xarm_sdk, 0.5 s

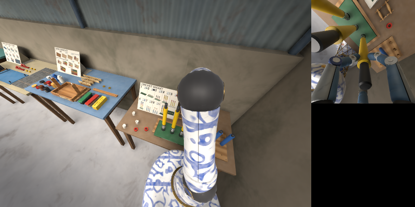R 437 -66 334, -1 -1 -100, 0 -100 1, 25, tips 0 -17 145, 18 11 145, -20 12 146. Base. Camera 19 153 918, 66 2 -75, 2 -100 0
arm.set_servo_cartesian([436.7, -65.6, 333.9, 179.4, 0.5, 0.3])
arm.set_gripper_position(150)
arm.move_thumb(0.0, -16.9, 145.4)
arm.move_index(18.0, 10.8, 145.5)
arm.move_middle(-20.5, 11.8, 145.6)
base.move(0.0, 0.0, 0.0)

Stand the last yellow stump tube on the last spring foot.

arm.set_servo_cartesian([436.0, -65.2, 326.6, 179.4, 0.3, 0.3])
arm.set_gripper_position(75)
arm.move_thumb(0.0, -18.0, 145.4)
arm.move_index(18.0, 10.8, 145.3)
arm.move_middle(-20.5, 11.7, 145.4)
base.move(0.1, 0.1, 0.0)
